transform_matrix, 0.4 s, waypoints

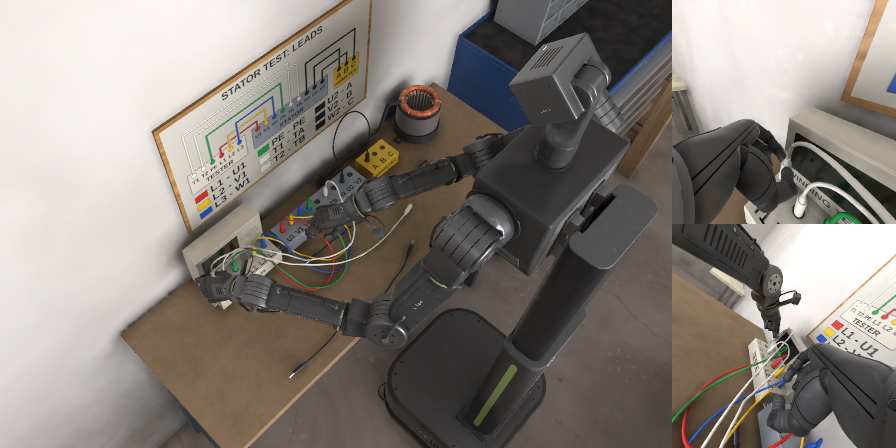R 425 256 981, 22 29 -93, 51 78 36, 11, tips 14 23 91, 14 56 92, 6 36 62, -8 34 56, -18 33 50. L 551 496 946, 63 -35 -70, -49 -87 0, 2, tips 14 -29 91, 16 -48 92, 6 -38 53, -8 -36 47, -18 -35 43. Base. Camera -181 824 2383, 37 -38 -85, -72 -70 1
right matrix: -0.831 0.513 0.216 0.425 0.556 0.779 0.289 0.256 -0.020 0.361 -0.932 0.981; gripper: 0.011; thumb: 0.014 0.023 0.091; index: 0.014 0.056 0.092; middle: 0.006 0.036 0.062; ring: -0.008 0.034 0.056; little: -0.018 0.033 0.050
left matrix: 0.605 -0.490 0.627 0.551 -0.342 -0.872 -0.351 0.496 0.719 -0.002 -0.695 0.946; gripper: 0.002; thumb: 0.014 -0.029 0.091; index: 0.016 -0.048 0.092; middle: 0.006 -0.038 0.053; ring: -0.008 -0.036 0.047; little: -0.018 -0.035 0.043
base: 0.000 0.000 0.000

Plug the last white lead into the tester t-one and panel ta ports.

right matrix: -0.831 0.512 0.216 0.424 0.556 0.779 0.289 0.255 -0.020 0.361 -0.932 0.981; ring: -0.008 0.034 0.055
left matrix: 0.605 -0.490 0.627 0.552 -0.342 -0.872 -0.351 0.495 0.719 -0.002 -0.696 0.928; gripper: 0.000; thumb: 0.018 -0.051 0.074; index: 0.021 -0.026 0.073; ring: -0.009 -0.035 0.047
